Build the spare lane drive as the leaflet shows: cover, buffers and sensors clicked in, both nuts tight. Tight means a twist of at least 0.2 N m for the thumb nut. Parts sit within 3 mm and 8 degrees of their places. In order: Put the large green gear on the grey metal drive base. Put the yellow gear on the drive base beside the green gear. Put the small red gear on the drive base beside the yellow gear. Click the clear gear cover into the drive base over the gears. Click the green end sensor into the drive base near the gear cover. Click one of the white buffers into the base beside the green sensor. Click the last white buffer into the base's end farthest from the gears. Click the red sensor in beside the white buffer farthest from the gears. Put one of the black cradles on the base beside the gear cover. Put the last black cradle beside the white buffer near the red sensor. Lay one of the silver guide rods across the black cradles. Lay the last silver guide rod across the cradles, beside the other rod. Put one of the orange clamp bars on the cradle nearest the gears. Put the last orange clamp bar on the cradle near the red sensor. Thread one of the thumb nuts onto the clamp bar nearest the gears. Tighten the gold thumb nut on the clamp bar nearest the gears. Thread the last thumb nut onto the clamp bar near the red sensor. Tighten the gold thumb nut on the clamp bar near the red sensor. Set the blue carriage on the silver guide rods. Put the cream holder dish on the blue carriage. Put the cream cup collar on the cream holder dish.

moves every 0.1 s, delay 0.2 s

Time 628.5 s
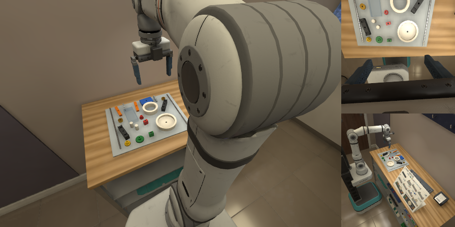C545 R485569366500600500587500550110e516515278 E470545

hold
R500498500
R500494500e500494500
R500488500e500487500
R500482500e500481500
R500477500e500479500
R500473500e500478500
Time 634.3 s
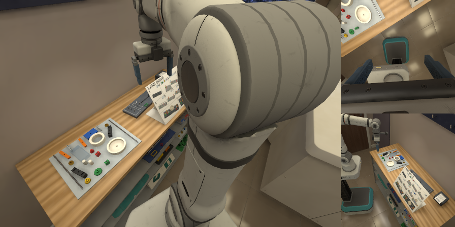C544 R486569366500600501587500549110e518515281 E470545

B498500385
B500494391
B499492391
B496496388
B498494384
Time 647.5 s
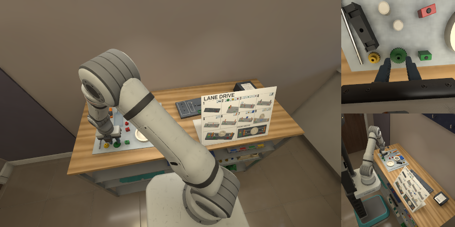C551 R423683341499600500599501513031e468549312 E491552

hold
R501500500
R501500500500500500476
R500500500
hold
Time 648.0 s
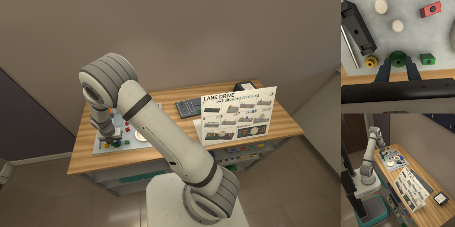C551 R423685342499600500599501513031e467550313 E491552

hold
hold
hold
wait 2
R500488500
R501474501
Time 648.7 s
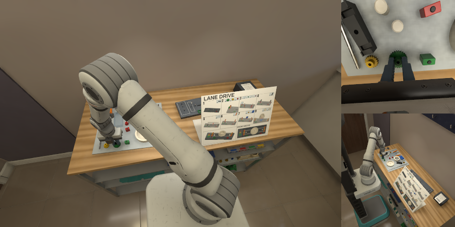C551 R423685342499600500599501513015e467550313 E491552

R507460504500501500500
R517455509500502500500
R531461518500504500500
R543474526500505499500
R551488531500506499500
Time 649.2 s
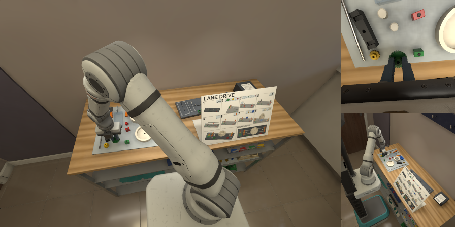C551 R427668344499600500599501511015e479538310 E491552

R553497532500507499500
R554500532500507499500
R554500532500507499500
R554500532500507500500
R554500532500508500500
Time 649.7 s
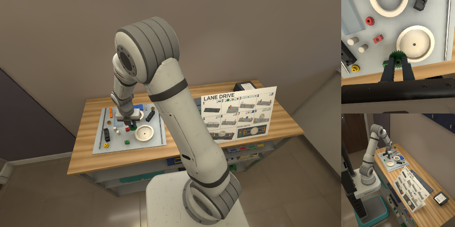C551 R454664360499600500600501500015e494533317 E491552

R554500532501508499500
R553500532501507499500
R553500532500507499500
R554500532500507499500
R554500532500506499500
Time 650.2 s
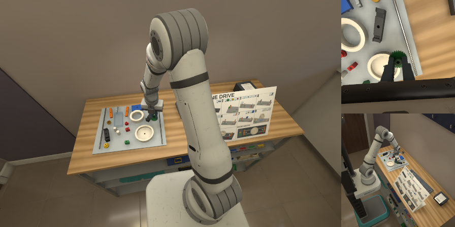C551 R482664377499600500599501486015e508533326 E491552

R554500532500506499500
R553500532500505499500
R551502531501504499500
R544505526
R536508521500501500500
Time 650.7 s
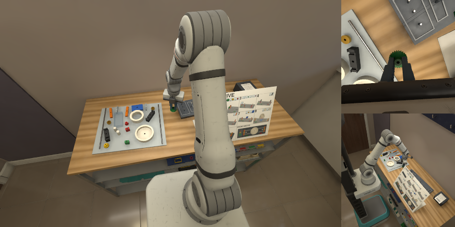C551 R510664394500600499597500476015e522536335 E491552

R523512514
R513513508
R505509503
hold
hold
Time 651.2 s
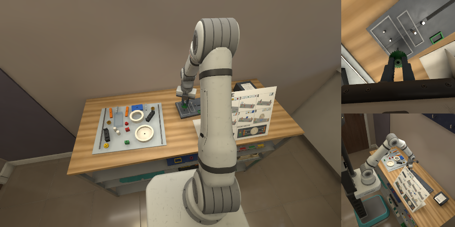C551 R524669402500600499597500474015e528542341 E491552

hold
R499506501
R499512502501500500500
R499514502
R499511500
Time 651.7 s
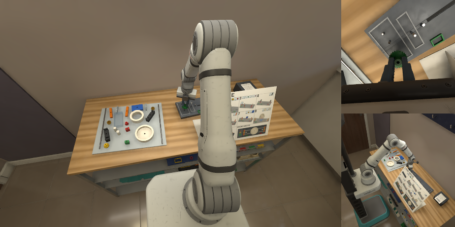C551 R524672403500600500597500474015e528543342 E491552

hold
R500501500
hold
R500500500
hold
R500502500500500501500
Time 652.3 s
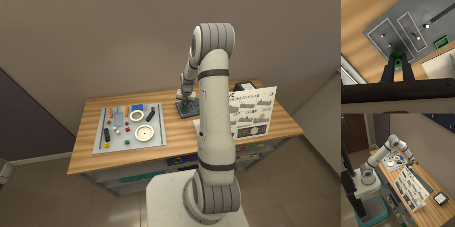C551 R523675403500600500597500474015e527545344 E491552

R500504500
R501505500
R500505500
R500506499
R500506499
R500506500
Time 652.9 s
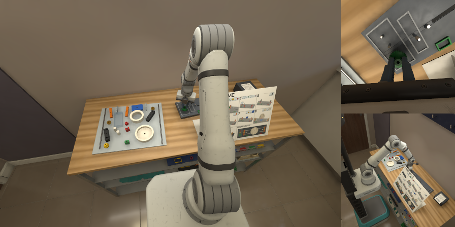C551 R523677403499600500597501474015e528546345 E491552

R500505500
R500505500
R500506500
R500506500
R500504500
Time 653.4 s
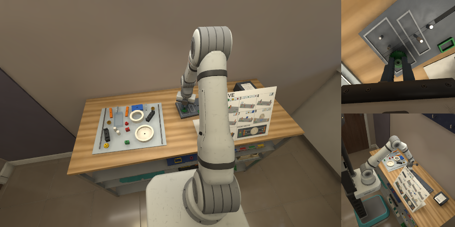C551 R523680403499600500597501474015e527548347 E491552

hold
R500501499
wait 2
R500501500500500500510
R500501500500500500509
hold
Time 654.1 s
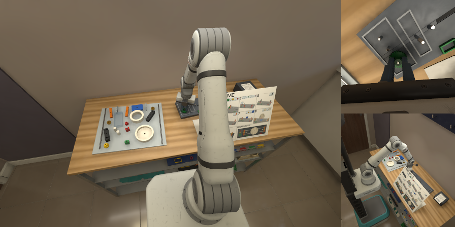C551 R523682403499600500597501474015e527549347 E491552

hold
hold
hold
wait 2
R500488499
R498476498
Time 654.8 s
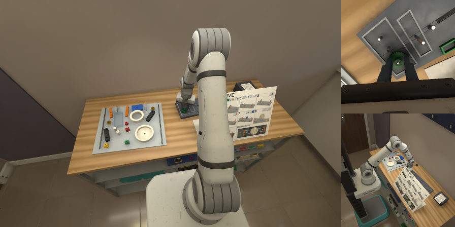C551 R523682403499600500597501474024e527549348 E491552

R488466493
R475464487500499500500
R460474479500497500500
R451488473499496500507
R447497471499496500500
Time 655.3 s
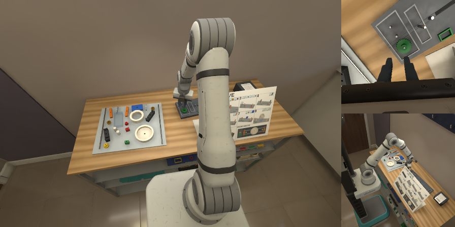C551 R514667398499600501597501476024e523539337 E491552

R446500471500495500500
R446501471500494500500
R446501471500494501500
R446501471500494501500
R446501470500493501500
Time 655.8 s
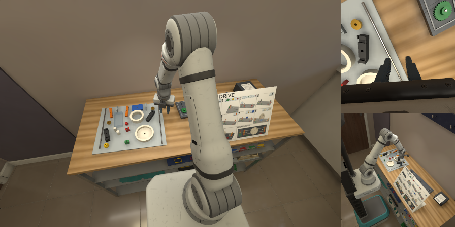C551 R486667382500600501599500485031e508535329 E491552

R446501471500493500500
R446501471499493500500
R446501471499493501500
R446501471500493501500
R446501471500494501500
